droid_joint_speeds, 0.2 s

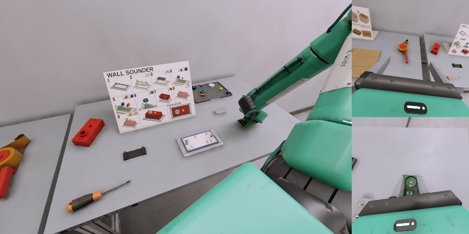R joints -21 127 -34 120 48 -54 -32, 349 -697 47, 6 -70 -71, -100 -9 0, 34. L joints 10 55 45 133 -98 94 7, 442 456 334, 83 -25 -50, -30 -95 -2, 110. Torso joints 606. Base. Head -34 43. Camera 122 -46 553, 61 -41 -68, -55 -83 0

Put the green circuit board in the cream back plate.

[0.25, 0.09, -0.24, 0.31, -0.67, 0.20, -0.04, 1.00, 0.00, 0.00, 0.00, 0.00, 0.00, 0.00, 0.00, 0.00, 0.000, 0.000, 0.000, 0.00, 0.00, 0.00]
